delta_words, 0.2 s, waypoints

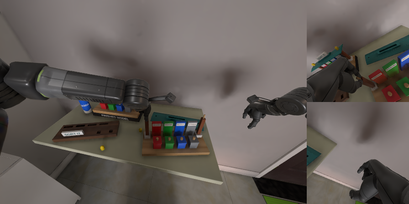R 476 380 369, 0 100 0, 33 0 94, 37, tips 15 11 124, 15 83 126, 6 43 74, -10 40 66, -21 39 59. L -33 340 356, 1 100 3, 2 3 -100, 0, tips 14 -36 124, 17 -53 125, 6 -45 63, -10 -42 56, -22 -41 51. Base. Camera 501, 0 58 82, 100 0 0

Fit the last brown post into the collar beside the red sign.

R left 18 up 1 away 8 close 1t500500500i500500500m500500500r500500500l499500500 L left 2 down 2 near 3 tipnear 2 tipleft 1t501500500i500501500m500501501r500500500l500500500 B500500500
